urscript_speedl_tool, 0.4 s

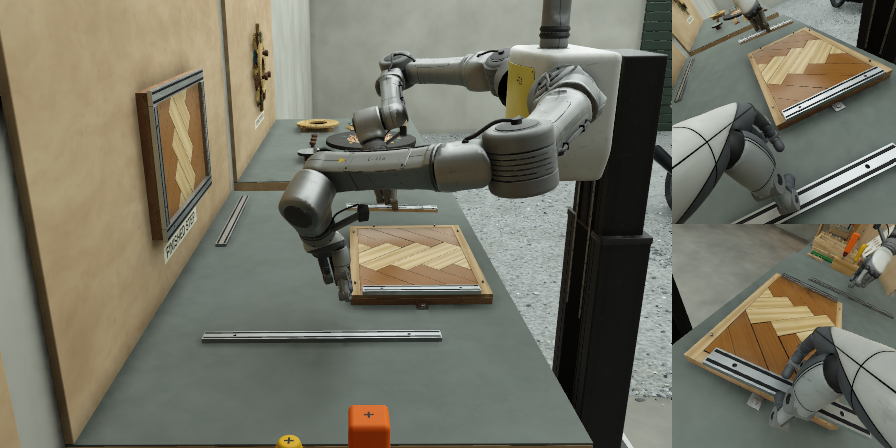R 146 502 1607, 25 96 13, -1 13 -99, 11, tips 17 32 122, 19 70 124, 7 49 67, -11 47 60. L 16 510 1080, 25 96 -15, -3 -15 -99, 20, tips 16 -25 122, 18 -76 124, 7 -47 80, -11 -44 71. Base. Camera 579, -1 32 95, 100 2 0

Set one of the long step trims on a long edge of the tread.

speedl(in_tool([0.053, 0.032, 0.064, 0.04, 0.02, -0.01]), a=5) # right
rq_move(255) # right
set_thumb([0.000, 0.000, 0.000]) # right
set_index([0.000, 0.000, 0.000]) # right
set_middle([0.000, 0.000, 0.000]) # right
set_ring([0.000, 0.000, 0.000]) # right
speedl(in_tool([-0.108, 0.070, 0.054, 0.08, -0.01, 0.05]), a=5) # left
rq_move(204) # left
set_thumb([0.000, 0.000, 0.000]) # left
set_index([0.000, 0.000, 0.000]) # left
set_middle([0.000, 0.000, 0.000]) # left
set_ring([0.000, 0.000, 0.000]) # left
set_base([0.000, 0.000, 0.000])
